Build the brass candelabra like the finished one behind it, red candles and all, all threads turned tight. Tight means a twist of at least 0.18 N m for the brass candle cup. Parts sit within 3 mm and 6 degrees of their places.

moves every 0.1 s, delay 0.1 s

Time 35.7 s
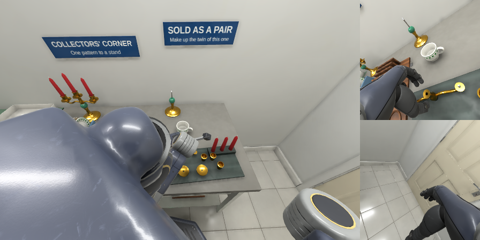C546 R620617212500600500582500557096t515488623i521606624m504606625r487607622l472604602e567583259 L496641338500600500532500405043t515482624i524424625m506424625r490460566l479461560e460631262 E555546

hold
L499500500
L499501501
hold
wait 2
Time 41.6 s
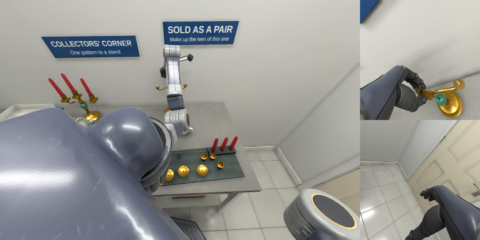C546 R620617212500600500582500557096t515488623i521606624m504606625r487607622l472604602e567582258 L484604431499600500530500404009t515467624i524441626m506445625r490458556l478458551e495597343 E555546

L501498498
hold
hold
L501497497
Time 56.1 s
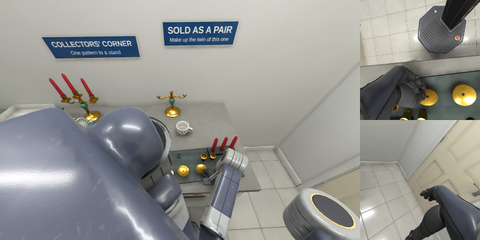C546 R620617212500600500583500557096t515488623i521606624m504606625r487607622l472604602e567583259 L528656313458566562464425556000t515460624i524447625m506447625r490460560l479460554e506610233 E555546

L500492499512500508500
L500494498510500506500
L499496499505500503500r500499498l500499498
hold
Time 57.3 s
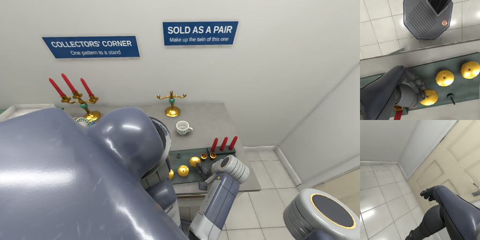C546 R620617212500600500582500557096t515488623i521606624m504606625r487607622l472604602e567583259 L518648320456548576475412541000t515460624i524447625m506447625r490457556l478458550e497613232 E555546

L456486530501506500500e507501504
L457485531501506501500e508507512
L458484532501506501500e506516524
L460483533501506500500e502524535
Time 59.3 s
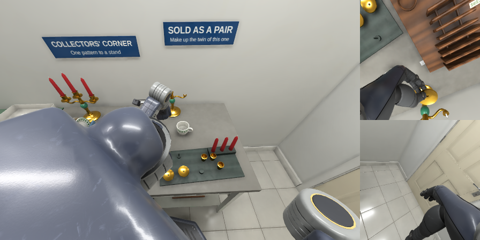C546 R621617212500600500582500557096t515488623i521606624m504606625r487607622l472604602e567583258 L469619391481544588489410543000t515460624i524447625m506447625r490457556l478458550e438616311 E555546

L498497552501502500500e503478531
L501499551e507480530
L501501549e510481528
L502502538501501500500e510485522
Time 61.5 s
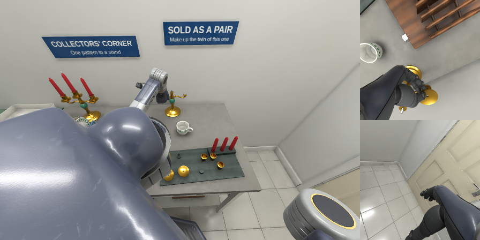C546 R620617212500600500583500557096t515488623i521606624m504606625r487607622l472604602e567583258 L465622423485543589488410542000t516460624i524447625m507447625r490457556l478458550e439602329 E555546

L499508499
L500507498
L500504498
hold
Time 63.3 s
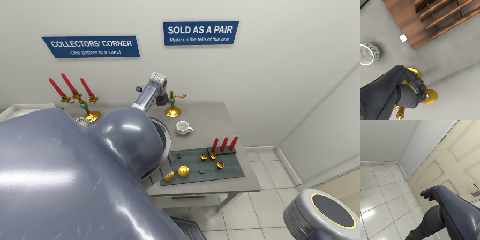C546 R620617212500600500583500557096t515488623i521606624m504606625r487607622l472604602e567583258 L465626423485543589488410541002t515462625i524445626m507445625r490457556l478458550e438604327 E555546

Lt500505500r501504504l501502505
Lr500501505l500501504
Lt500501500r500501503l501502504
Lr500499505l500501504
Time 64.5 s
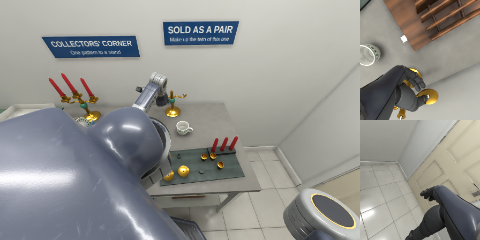C546 R620617212500600500583500557096t515488623i521606624m504606625r487607622l472604602e567583258 L465625421485543589488410541016t515468625i524438626m506438625r490460566l478461560e438604326 E555546

L505489472e499509490
L507495467499500499500e498511486
L510514461498501500500e501519476
L511526457498501500500e505526467
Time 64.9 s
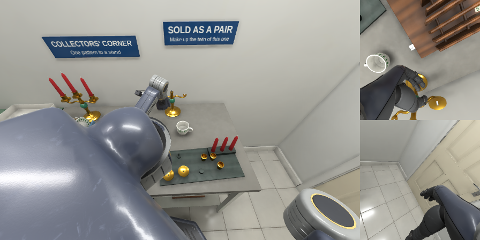C546 R620617212500600500583500556096t515488623i521606624m504606625r487607622l472604602e567583258 L468624408485544589488410542018t515470625i524437626m506437625r490460566l478461560e437608321 E555546

L512528455499501500500e508528463
L513523453498501500500e510526461
L515517450498501500500e513523461
L516511448498501500500e515521460
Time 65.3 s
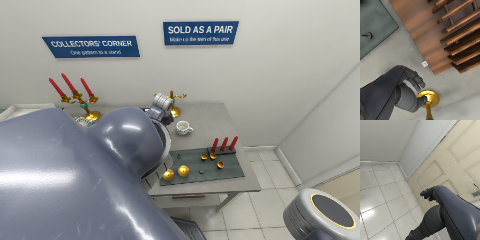C546 R620617212500600500583500556096t515488623i521606624m504606625r487607622l472604602e567583258 L473636388487546588488411545018t515470625i524436626m506437625r490460566l478461560e440620305 E555546

L515507448498501500500e518519459
L515504448498501500500
L516500448498501500500e508506465
L517498448498501500500e488495476
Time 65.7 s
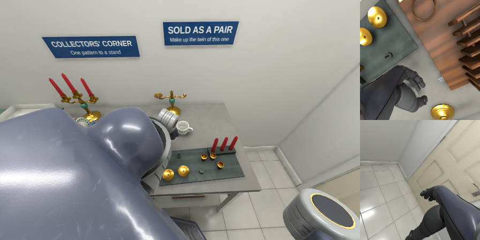C546 R620617212500600500583500556096t515488623i521606624m504606625r487607622l472604602e567583259 L480638366489548587489412547018t515470625i524436626m506437625r490460566l478461560e447628286 E555546

L516498447498501500500e476488486
L514498447497501500500
L515497447497502500500
L516499447496502501500
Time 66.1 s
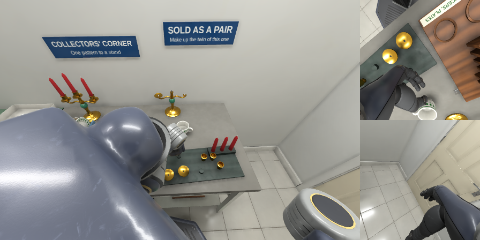C546 R620617212500600500583500557096t515488623i521606624m504606625r487607622l472604602e567583259 L488637344491550586490413549018t515470625i524436626m506437625r490460566l478461560e440625278 E555546

L516502447495503501500
L516506448494504501500
L515511450492505501500
L515519454490507501500
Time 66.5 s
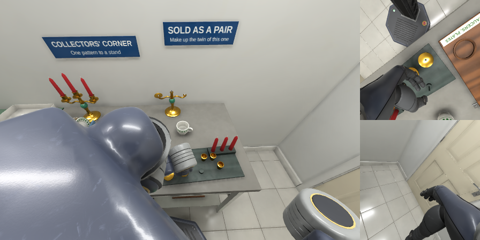C546 R620617212500600500583500557096t515488623i521606624m504606625r487607622l472604602e567583259 L496638321495556583493417555018t515470625i524436626m506437625r490460566l478461560e434621283 E555546

L514527459488509501500
L510530469487509502500
L505527482489507502500
L502519491492505501500
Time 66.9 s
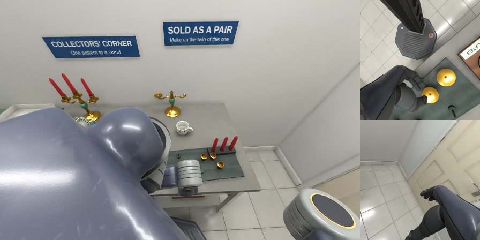C546 R620617212500600500583500557096t515488623i521606624m504606625r487607622l472604602e567583259 L502650305503569573502427569018t515470625i524436626m506437625r490460566l478461560e434621287 E555546

hold
L499502499
hold
hold
hold
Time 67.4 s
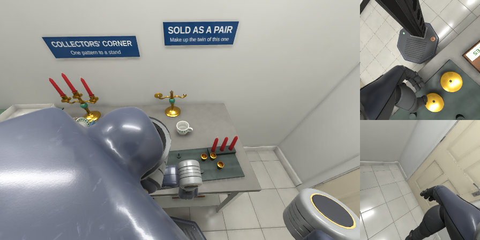C546 R620617212500600500583500557096t515488623i521606624m504606625r487607622l472604602e567583259 L502653304505572569505431572018t515470625i524436626m506437625r490460566l478461560e433620286 E555546

hold
L499500500
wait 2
L500500499
hold
L499501500
L499505505
L500509510
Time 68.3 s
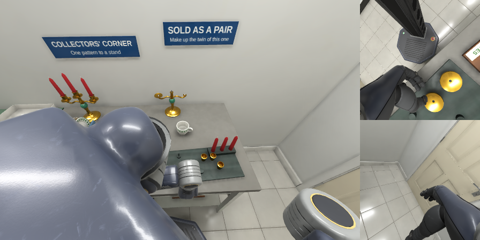C546 R620617212500600500583500557096t515488623i521606624m504606625r487607622l472604602e567583259 L502654305505572569505431572018t515470625i524436626m506437625r490460566l478461560e433620286 E555546

L500508511
L500505510
L500502509
L500500509
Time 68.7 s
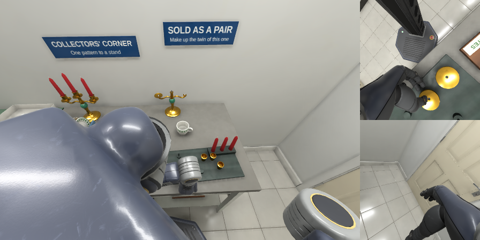C546 R620617212500600500583500557096t515488623i521606624m504606625r487607622l472604602e567583259 L502657309505573569505431572018t515470625i524436626m506437625r490460566l478461560e433620285 E555546

L500501508
hold
hold
Lt500494500i500506500m500506500
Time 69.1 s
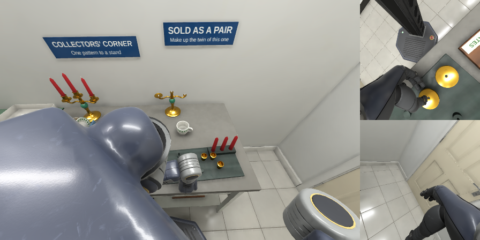C546 R621617213500600500583500557096t515488623i521606624m504606625r487607622l472604602e567583259 L502657311505573568505432573019t515470625i524436626m506435626r490460566l478461560e434621285 E555546

hold
Lt500494500i500506500
Lt500495500i499506500m500508499
Lt500495500i500506500m500508499
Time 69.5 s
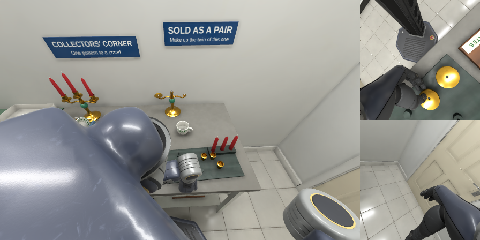C546 R621617213500600500583500557096t515488623i521606624m504606625r487607622l472604602e567583259 L502657311505573568505432573009t515464625i524442626m507437627r490460566l478461560e433621285 E555546

Lt500495500i500506500m500507499
Lt500495499i500505499m500506499
Lt500497499i499503499m500501499
Lt500492497i498504498m499502499r500500499l501500499
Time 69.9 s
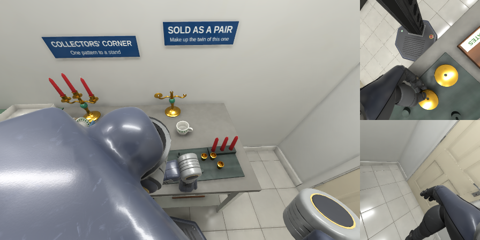C546 R620617212500600500583500557096t515488623i521606624m504606625r487607622l472604602e567583259 L502657311505572569505431572000t515461625i525447626m507446626r490460566l478461560e433621284 E555546

Lt501489496i498505498m499503498r500500497l501500497
hold
Li499506498r500500497
L499497499r500500497l501500497
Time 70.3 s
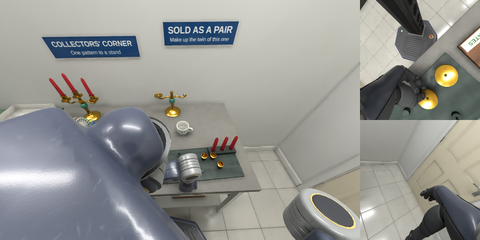C546 R620617212500600500583500556096t515488623i521606624m504606625r487607622l472604602e567583259 L502657311505572569505431572000t515459624i524447626m506445625r490460563l479461557e433620284 E555546

L499492499
L500488500r500500497
L500486500r500500497l500500498
L500486499
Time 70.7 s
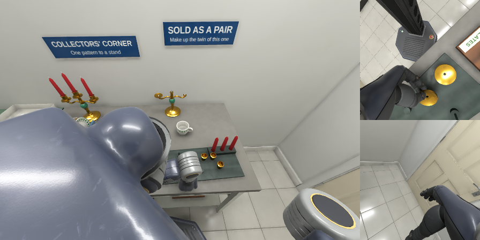C546 R620617212500600500583500557096t515488623i521606624m504606625r487607622l472604602e567583259 L502653311505572569505431572000t515460624i524448626m506445625r491460560l480461554e434621284 E555546

L499487499
L499490499r499499498l500499498
hold
hold
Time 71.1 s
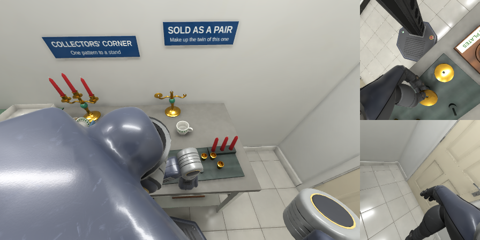C546 R620617212500600500583500557096t515488623i521606624m504606625r487607622l472604602e567583259 L502649311505572569505431572000t515460624i524448626m506445625r490460558l479460552e437623284 E555546

hold
L497496509502497500500r500498499l500499499
L494493521505494499500
L492489533507491497500
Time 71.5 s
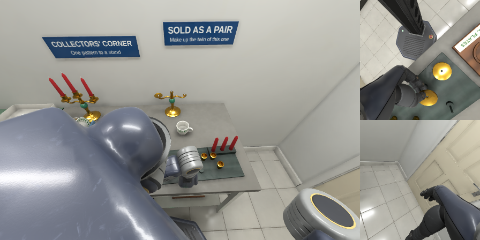C546 R620617212500600500583500556096t515488623i521606624m504606625r487607622l472604602e567583259 L502648314503571571502429571000t515460624i524448626m506445625r490458556l478459551e438624283 E555546

L491486541508489497500
L492484546509489498500
L494484548509489498500
L496484548508490498500
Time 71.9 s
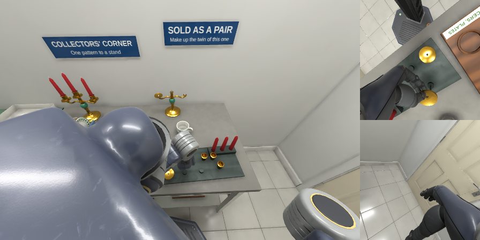C546 R621617212500600500583500556096t515488623i521606624m504606625r487607622l472604602e567583259 L498641333494562578489422561000t515460624i524448626m506445625r490458556l478459551e445628279 E555546

L497484546508491499500
L499486541507492500500
L501488536505493500500e585501497
L503487537504494500500e574493510
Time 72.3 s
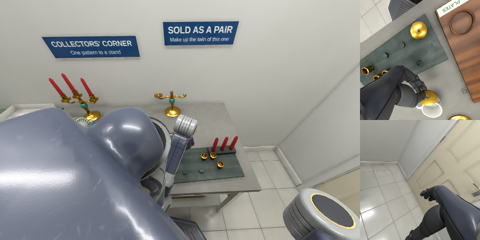C546 R620617212500600500583500556096t515488623i521606624m504606625r487607622l472604602e567583259 L497635353484555582480417552000t515460624i524448626m506445625r490458556l478459551e475635276 E555546

L505484543505495500500e567486523
L508484548505496500500
L512483549504496500500
L515483549
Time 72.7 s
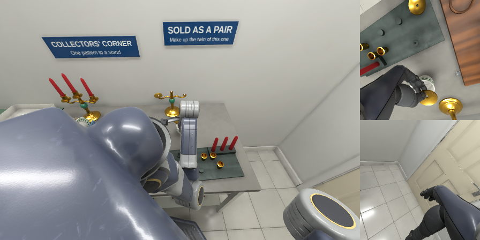C546 R620617212500600500583500557096t515488623i521606624m504606625r487607622l472604602e567583259 L499629372478551583475415546000t515460624i524448626m506445625r490458556l478459551e505629284 E555546

L517483548502499501500
L517483547502500501500e526473536
L517484547e521471535
L517486548e515471536
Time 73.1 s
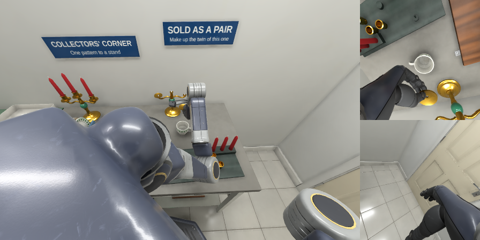C546 R620617212500600500583500557096t515488623i521606624m504606625r487607622l472604602e567582258 L506623393476550584475414544000t515460624i524448626m506445625r490458556l478459551e520618301 E555546

L516488549
L513489550
L510492550
L507496546
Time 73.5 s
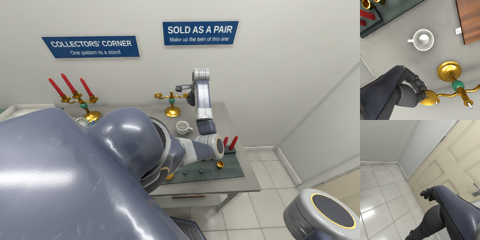C546 R620617212500600500583500557096t515488623i521606624m504606625r487607622l472604602e567583258 L512618415476549584475414544000t515460624i524448626m506445625r490458556l478459551e524605317 E555546

L503499535
L501500523
L500500510
hold
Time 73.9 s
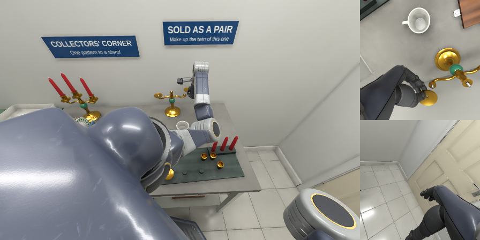C546 R620617212500600500583500557096t515488623i521606624m504606625r487607622l472604602e567582258 L514619428476549584475414544000t515460624i524448626m506445625r490458556l478459551e522596328 E555546

hold
hold
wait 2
L500498499
hold
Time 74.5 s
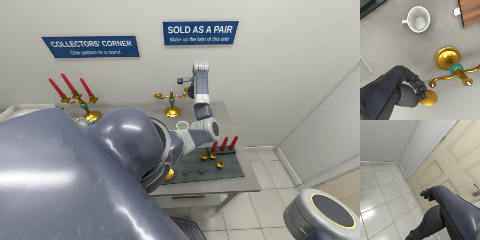C546 R620617212500600500583500556096t515488623i521606624m504606625r487607622l472604602e567582258 L514619429476549584475413543000t515460624i524448626m506445625r490458556l478459551e521596328 E555546

L500498498
hold
hold
L494502496501500500500
L488504494e500507494
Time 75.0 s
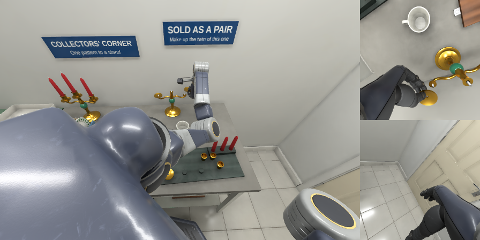C546 R620617212500600500583500557096t515488623i521606624m504606625r487607622l472604602e567583258 L514618429476549584475413543000t515460624i524448626m506445625r490458556l478459551e521596328 E555546

L487506493501500500500e500507494
L489506494502500500500
L494508496
L498508498
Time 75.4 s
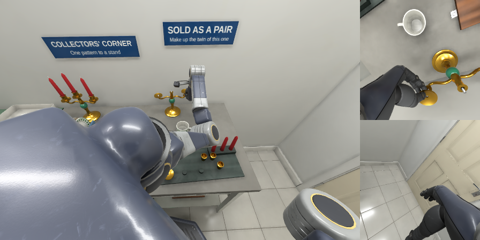C546 R620617212500600500583500556096t515488623i521606624m504606625r487607622l472604602e567583258 L509621427477547585475412542000t515460624i524448626m506445625r490458556l478459551e521600326 E555546

L500508498
L500508498t503491497i498506497l500499500
L500504499
hold
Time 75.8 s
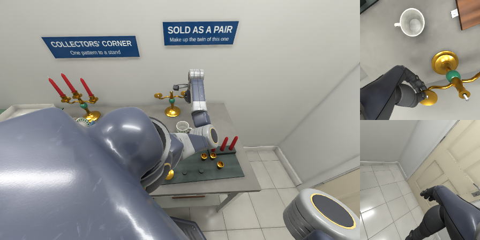C546 R620617212500600500583500557096t515488623i521606624m504606625r487607622l472604602e567583258 L509625426476547585475412541000t515460624i524448626m506446625r490458556l478459551e520602324 E555546

hold
L499499498
Lt502493498i499504499m500502499
Lt501498500i500501500m500501500
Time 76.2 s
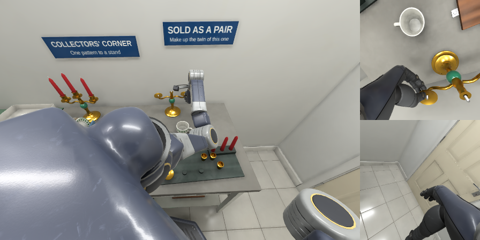C546 R620617212500600500583500557096t515488623i521606624m504606625r487607622l472604602e567583258 L509626426476547585475412541000t515460624i524448625m506446625r490457556l478458551e520602324 E555546

Lt500501500i500499500m500499500
Lt500502500i500498500m500498500
Lt500503500i500496500m500496500
Lt500504500i500496500m500495500
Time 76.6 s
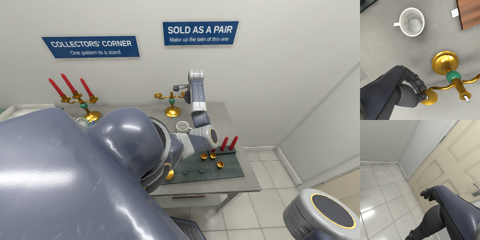C546 R620617212500600500583500557096t515488623i521606624m504606625r487607622l472604602e567583258 L508626426476547585475412541001t515462625i524446625m506445625r490457556l478458551e520603324 E555546

Lt500506500i500494500m500495500r500500503l501502504
Li500495500r500501504l500501503
L500499499r500502507l501502506
Lr500501504
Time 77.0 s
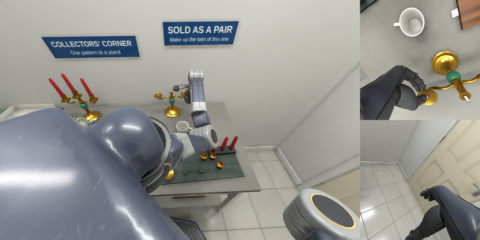C546 R620617212500600500583500557096t515488623i521606624m504606625r487607622l472604602e567583258 L508626426476547585475412541012t515467625i524440625m506439625r490458558l478459553e520603324 E555546

Lr500499504l500500503
Lr500500502l500500502
Lr500500502l500500502
hold
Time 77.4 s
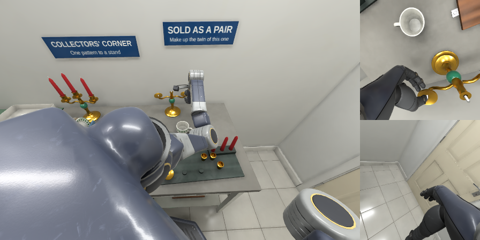C546 R620617212500600500583500557096t515488623i521606624m504606625r487607622l472604602e567583258 L509626426476547585475412541014t515468625i524439626m506439625r490459564l478460558e520602324 E555546

Lr500501501
L500499497t500502500i500498500m500498500r500501501
L503499490l501501501
L505497481r500500501
L505489474
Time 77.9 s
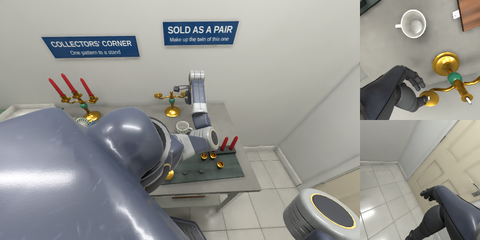C546 R620617212500600500583500557096t515488623i521606624m504606625r487607622l472604602e567583258 L510626424477547585475412541017t515470625i524437626m506437625r490460566l479461559e520603323 E555546

L502483469499499500500
L497490460e507512477
L491502452499499500500e502521467
L489509447e495526462
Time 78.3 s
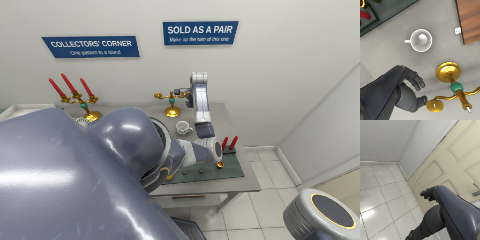C546 R620617212500600500583500557096t515488623i521606624m504606625r487607622l472604602e567582258 L509622409476548585475413542018t515470625i524437626m506437625r490460566l479461560e523608315 E555546

L489510446
L490511446
L490512446
L490512446
